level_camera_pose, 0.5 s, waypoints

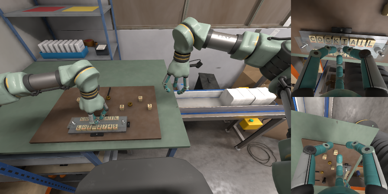R 137 361 417, 0 100 0, -30 0 -95, 38, tips 0 -27 147, 24 14 147, -23 13 147. L -226 452 307, -11 99 -6, 82 12 56, 19, tips 0 18 147, 15 -9 146, -15 -9 146. Base. Head -3 45. Camera 1425, 0 71 71, 100 0 0
R534590354500600500470500405038t500500500i500500500m500500500 L443613327489599494582512556019t500500500i500500500m500500500 B500500500 E500500

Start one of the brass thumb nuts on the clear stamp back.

R516590356500600500575500434039i499500500 L440605335492600496513505599039t500509500i508495500m491495500
